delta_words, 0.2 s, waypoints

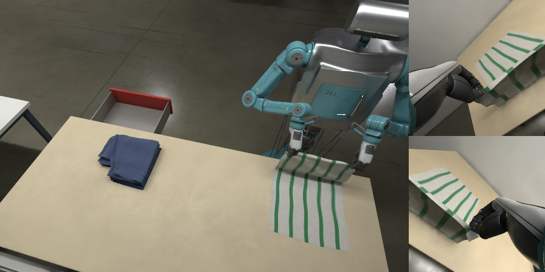R 434 952 618, 0 100 1, -25 1 -97, 0, tips 14 46 121, 22 52 125, 4 54 125. L 716 951 547, -1 100 0, 25 0 97, 0, tips 14 -44 123, 20 -55 125, 4 -51 123. Base. Camera 1951, 0 80 60, 100 -1 0

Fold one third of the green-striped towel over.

R right 5 down 17 away 14 tipaway 0t505522488i496481491m501490495 L right 6 down 17 away 14 tipaway 0t505474487i499521490m501507496 B500500500
